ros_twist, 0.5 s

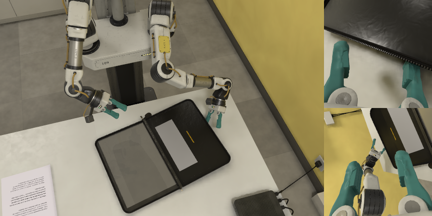R 473 -107 1056, 37 73 -57, -10 -58 -81, 44. L 485 312 790, 67 -46 -58, -74 -35 -58, 72. Camera 1139 -139 2056, -53 16 -83, 28 96 1

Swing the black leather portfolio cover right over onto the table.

right_twist: {linear: {x: 0.000, y: 0.001, z: 0.000}, angular: {x: 0.00, y: 0.00, z: 0.00}}
right_gripper: {position: 0.044}
left_twist: {linear: {x: -0.013, y: 0.076, z: 0.065}, angular: {x: 0.00, y: 0.00, z: 0.00}}
left_gripper: {position: 0.072}
